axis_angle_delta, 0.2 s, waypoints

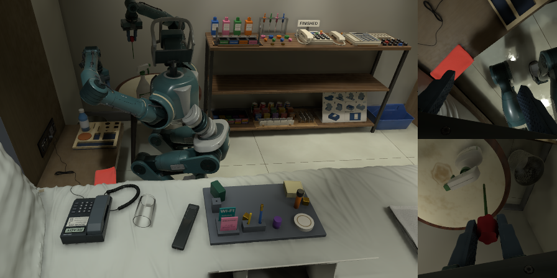R 382 -286 942, 20 -21 -96, 75 67 1, 27. L 357 170 811, 0 1 -100, -50 -87 0, 85. Base. Camera -456 1382 1547, 17 -79 -59, -97 -23 4

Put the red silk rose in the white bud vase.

right position: 0.0 0.0 0.0; rotation: 0.50 0.22 0.84 0.7; gripper: 2.6
left position: 0.0 0.0 0.0
base: -0.5 0.0 2.6
